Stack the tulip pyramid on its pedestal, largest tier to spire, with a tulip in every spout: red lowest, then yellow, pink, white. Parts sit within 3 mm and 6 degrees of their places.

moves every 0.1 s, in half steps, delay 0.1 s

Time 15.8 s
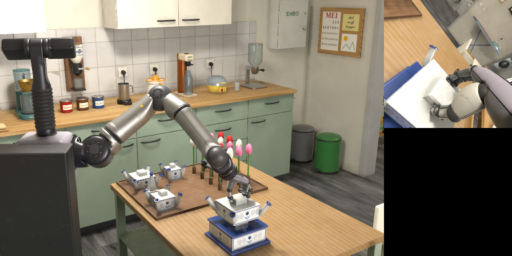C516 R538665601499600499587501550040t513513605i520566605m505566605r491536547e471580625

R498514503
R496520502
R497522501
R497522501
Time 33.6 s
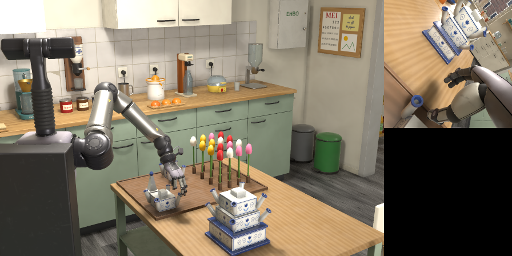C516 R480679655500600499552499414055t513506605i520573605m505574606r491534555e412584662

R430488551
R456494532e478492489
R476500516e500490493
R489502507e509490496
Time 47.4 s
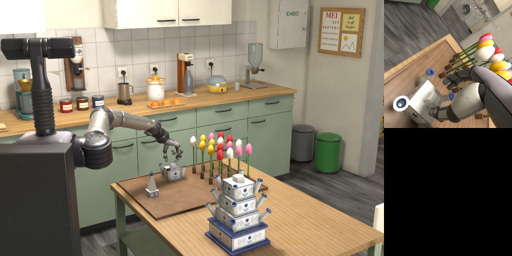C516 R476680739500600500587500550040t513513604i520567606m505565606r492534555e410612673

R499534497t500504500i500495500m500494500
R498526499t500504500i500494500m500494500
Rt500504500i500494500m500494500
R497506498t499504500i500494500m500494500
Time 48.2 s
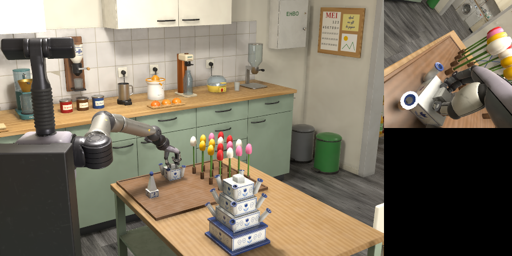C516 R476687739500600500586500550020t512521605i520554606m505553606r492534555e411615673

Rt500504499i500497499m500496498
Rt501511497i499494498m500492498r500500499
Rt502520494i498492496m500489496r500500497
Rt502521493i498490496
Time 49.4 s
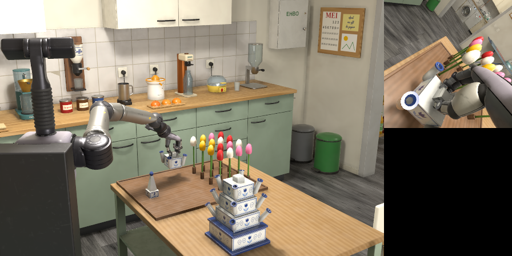C516 R480666735500600500585500552017t513522604i520552605m506551606r492534550e411598669

R586390409500494500500r500501498
R596404401500494500500
R603416396500494500500
R607426394500494500500
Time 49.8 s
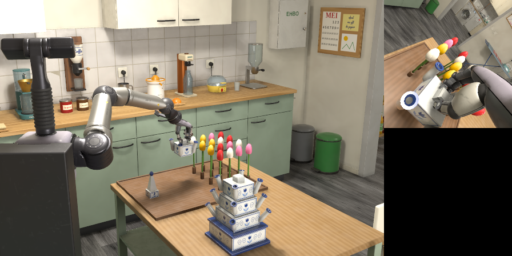C516 R494648721500600500584500555017t513522604i520552605m506551606r492535547e420583662

R611434391r500501499e580444447
R612442390e583454447
R614446386500498500500e585464443
R613452383
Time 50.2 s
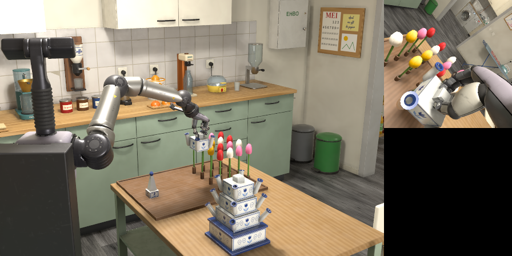C516 R513638704500600500582500557017t513522604i520552605m506551606r492536547e433574653

R613456381
R611460380
R607464375498502499500
R603466370498504499500
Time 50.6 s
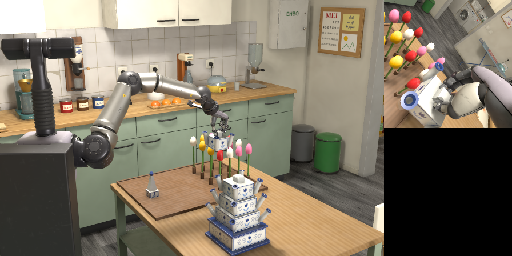C516 R530632687499600501582500558017t513522604i520552605m506551606r492536546e444571645

R594470365498506499500
R585474357501506498500e564502431
R568476350501506498500
R552480342500506500500e541496431
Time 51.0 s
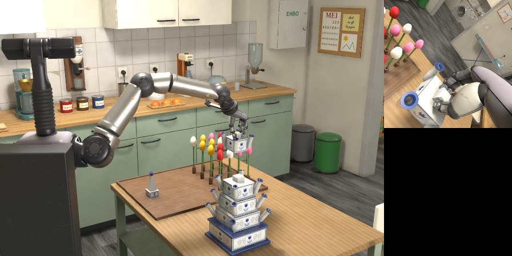C516 R548626662500600500583500555017t513522604i520552605m506551606r492536546e458571631

R529484338500508500500e524494447
R507488335498508499500e509494468
R483492336e498492485
R464494341498504499500e492492498
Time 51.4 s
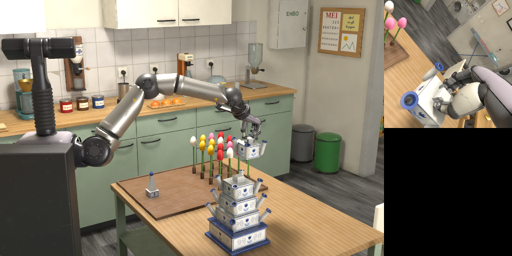C516 R553624636500600500586500552017t513522604i520552605m506551606r492536546e460569624

R451496352e492496505
R443498364i499491497m499488494e496500511
R444500387e499502509
R448504411e500502504
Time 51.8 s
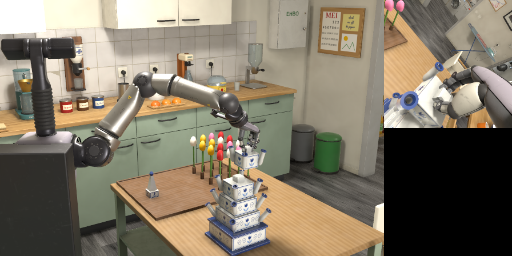C516 R546624612500600500586500551017t513522604i520551605m506551605r492536546e459568625

R460506439e504504505
R475504464e508508507
R487502483e509510508
hold
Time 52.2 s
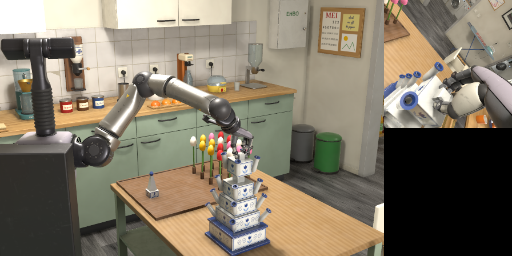C516 R540625602500600500586500551017t513522604i521551605m506551605r492536546e459569626

hold
hold
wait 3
R497498505
hold
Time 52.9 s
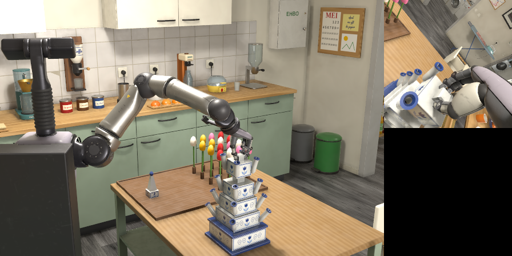C516 R540626601500600500586500551017t513522604i521551605m506551605r492536546e459569626

hold
R496498502
hold
hold
R495498501498500496500
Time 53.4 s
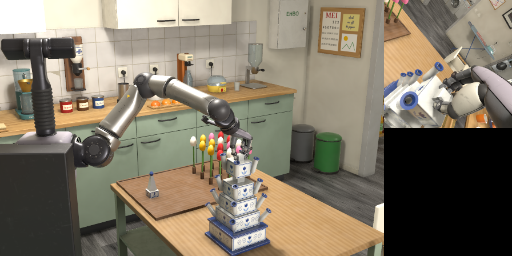C516 R540626602500600500586500551017t513522604i521551605m506551605r492536546e459569627

R492500502494498494500
R492508502494498494500
R495518501
R497524501i498492498
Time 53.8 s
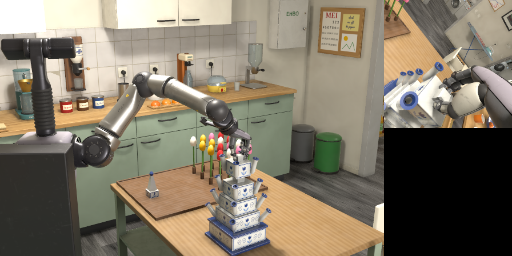C516 R539627602503600497586499551017t513522604i521551605m506551605r492536546e458569628

R498528499
R497524501
R497518501
R496510500
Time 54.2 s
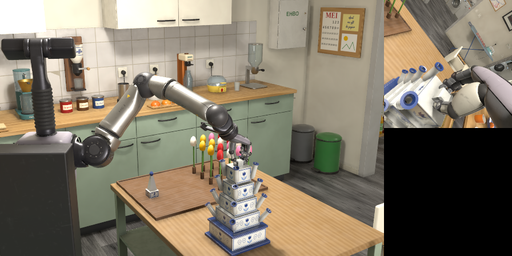C516 R539632602503600497586499551017t513522604i520552606m506551605r492536546e459569627

R496504500
hold
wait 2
Re498492487
Re494484475
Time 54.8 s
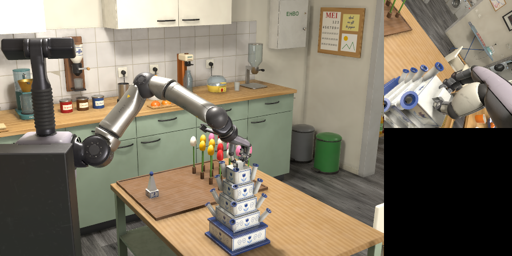C516 R539632602503600497586499551017t513522604i520552606m506551605r492536546e459569627

Rt501512497i499495498m499492496e493482473
R497498501t500502500i500499500m500499500
Rt500499500i500501500m500501500e502502501
R497496501t500498500i500503500m500502500
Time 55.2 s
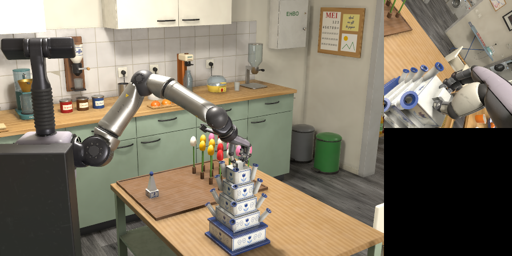C516 R539632602503600497586499551019t513521605i521552606m506552606r492536546e458567624

R497490501t500497500i500504500m500503500e505510515
R497472501t500494500i500509500m500509500r500499501
R498454503t500489500i500513500m500514500r500499504
R499444506t500493500
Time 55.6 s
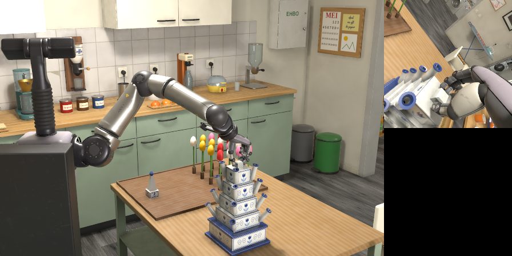C516 R539630602503600497586499551029t513517605i521559606m506558606r492535547e458568626

R498450522500496500500r500499505
R497476552500484500500r500499505
R494508585499472502500e493506524
R486540615499462502500r500500503e491510532
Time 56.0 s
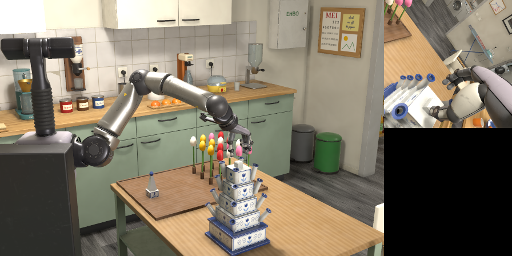C516 R539624608503600497582499557044t513511605i521567606m506568606r492534554e456567628

R474560634499458502500e486510538
R462570643501458503500e481508540
R449572642502462501500e476506541
R436572639502466501500i499500500
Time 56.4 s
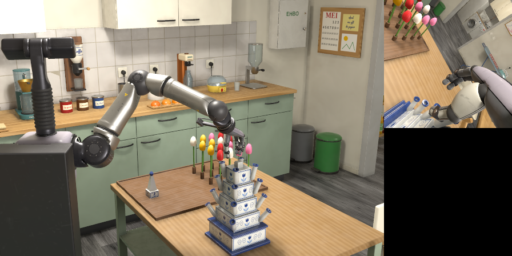C516 R534635631502600497567501574044t513511605i521567606m506568606r492534555e452568634

R427570636502474501500
R417566632502482501500e448504548
R407562626502492501500e438500545
R396558620501502503500e426498542
